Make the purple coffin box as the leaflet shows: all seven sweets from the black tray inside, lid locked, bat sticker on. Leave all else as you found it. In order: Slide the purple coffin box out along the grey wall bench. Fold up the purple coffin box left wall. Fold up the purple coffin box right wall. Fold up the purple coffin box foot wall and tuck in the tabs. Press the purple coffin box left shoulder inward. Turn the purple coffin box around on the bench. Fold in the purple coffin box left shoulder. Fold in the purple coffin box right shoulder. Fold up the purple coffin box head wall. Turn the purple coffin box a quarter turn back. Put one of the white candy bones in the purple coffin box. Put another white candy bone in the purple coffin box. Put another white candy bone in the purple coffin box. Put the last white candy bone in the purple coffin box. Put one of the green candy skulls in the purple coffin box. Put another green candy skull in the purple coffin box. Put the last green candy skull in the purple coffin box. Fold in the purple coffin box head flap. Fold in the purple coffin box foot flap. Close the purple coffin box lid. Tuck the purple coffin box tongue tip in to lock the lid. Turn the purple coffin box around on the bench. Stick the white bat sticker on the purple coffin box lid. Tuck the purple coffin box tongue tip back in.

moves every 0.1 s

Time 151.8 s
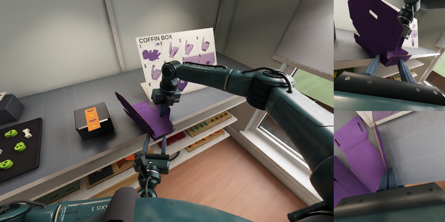C543 R494614366479597492589522539001e564552325 L489613335506500600600500494050e414598262 E486543

L497500506
L494499508
L492499510
L490498510
L489498511
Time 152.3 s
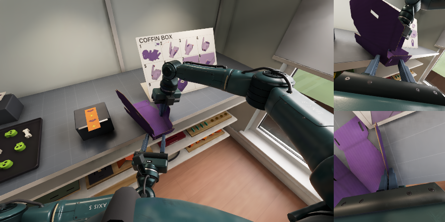C543 R494614367479597492590522537002e564552325 L487612336508500600600500492051e413597262 E486543

L489499512
hold
hold
hold
L496500508
L499501507
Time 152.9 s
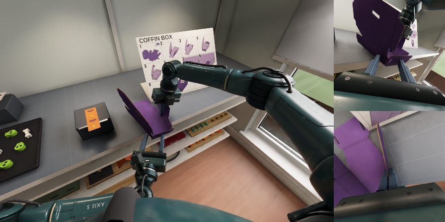C543 R494614367479598493590522537002e564552325 L487612337508500600600500492051e412597262 E486543

L502501505
R500503493499497500500 L502501504
L500501504
hold
hold
